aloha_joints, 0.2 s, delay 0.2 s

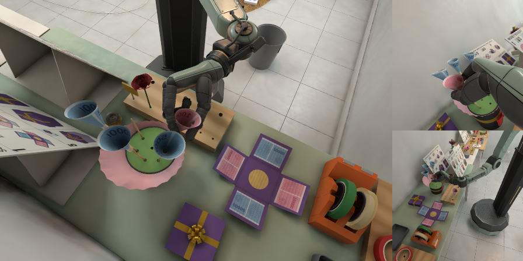R joints -29 16 67 -84 -62 157, 743 131 973, 93 4 -37, 14 -96 25, 0, tips 20 43 148, 21 71 150, 8 53 82, -13 49 73. Torso joints 749. Camera 944 165 1369, -46 -2 -89, -11 99 4
[-0.503, 0.287, 1.176, -1.461, -1.078, 2.745, 0.00, 0.020, 0.043, 0.148, 0.021, 0.071, 0.150, 0.008, 0.053, 0.082, -0.013, 0.049, 0.073, 0.749]

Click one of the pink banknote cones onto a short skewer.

[-0.497, 0.289, 1.155, -1.469, -1.072, 2.763, 0.00, 0.021, 0.045, 0.148, 0.021, 0.069, 0.149, 0.008, 0.053, 0.082, -0.013, 0.049, 0.073, 0.749]
